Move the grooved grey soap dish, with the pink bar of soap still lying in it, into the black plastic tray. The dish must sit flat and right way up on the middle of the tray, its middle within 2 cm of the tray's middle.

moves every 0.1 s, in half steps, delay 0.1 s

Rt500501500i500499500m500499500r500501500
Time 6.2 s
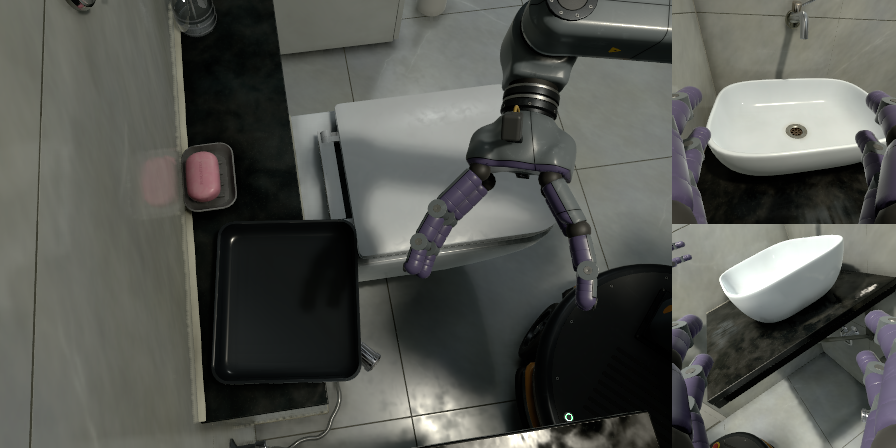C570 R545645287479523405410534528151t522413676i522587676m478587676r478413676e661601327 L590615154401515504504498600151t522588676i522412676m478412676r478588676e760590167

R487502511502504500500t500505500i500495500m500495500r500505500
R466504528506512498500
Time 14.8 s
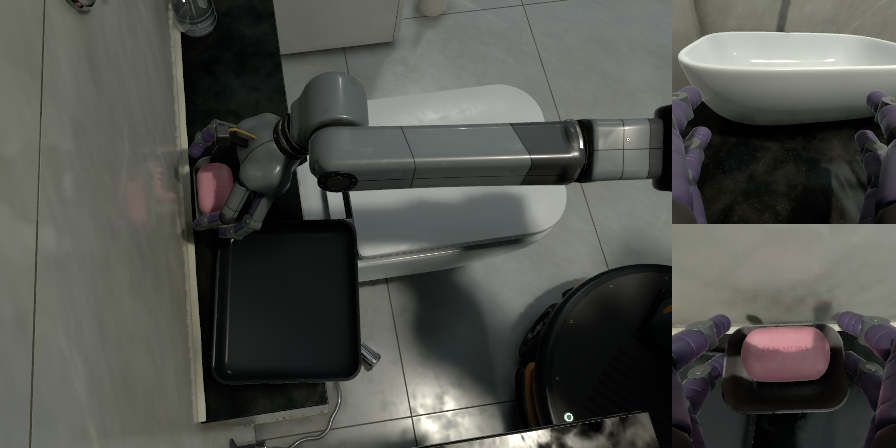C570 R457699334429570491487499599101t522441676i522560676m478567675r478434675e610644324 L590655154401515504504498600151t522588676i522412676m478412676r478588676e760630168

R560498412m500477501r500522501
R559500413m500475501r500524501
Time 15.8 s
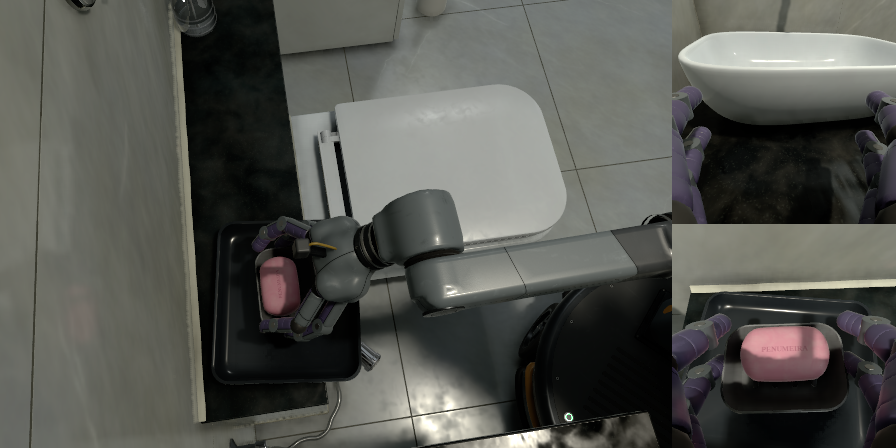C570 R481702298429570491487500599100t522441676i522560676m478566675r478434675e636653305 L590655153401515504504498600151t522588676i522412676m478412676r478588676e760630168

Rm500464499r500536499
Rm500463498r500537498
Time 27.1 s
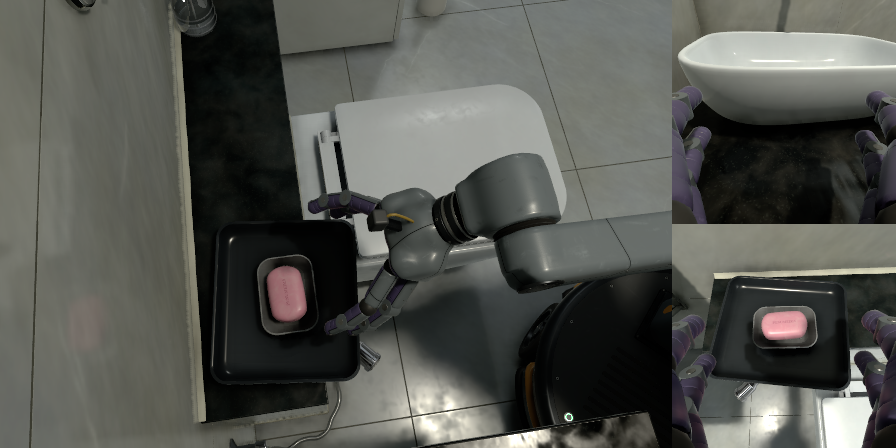C570 R503685302429570490487500599150t522415676i522584676m478585676r478416676e657649308 L590655154401515504504498600151t522588676i522412676m478412676r478588676e760630168

hold
hold
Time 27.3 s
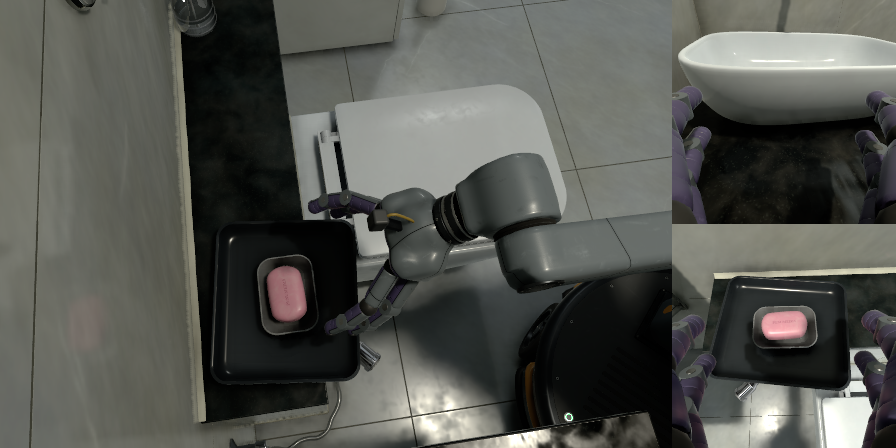C570 R503685302429570490487500599150t522415675i522584676m478585676r478416676e657649308 L590655154401515504504498600151t522588676i522412676m478412676r478588676e760630168

hold
hold
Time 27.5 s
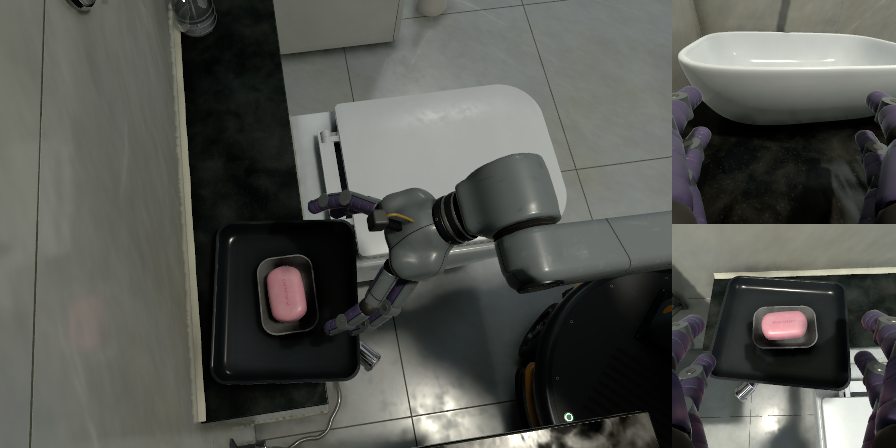C570 R503685302429570490487500599150t522415675i522584676m478585676r478416676e657649308 L590655154401515504504498600151t522588676i522412676m478412676r478588676e760630168

hold
hold
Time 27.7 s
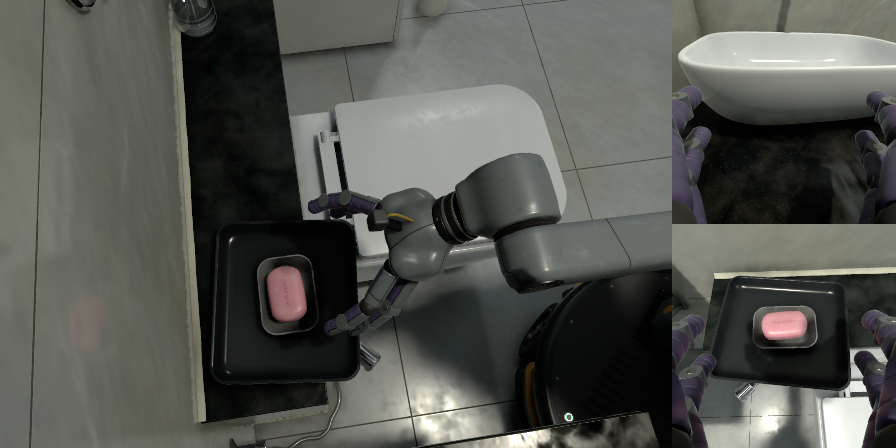C570 R503685302429570490487500599150t522415676i522584676m478585676r478416676e657649308 L590655154401515504504498600151t522588676i522412676m478412676r478588676e760630168

done
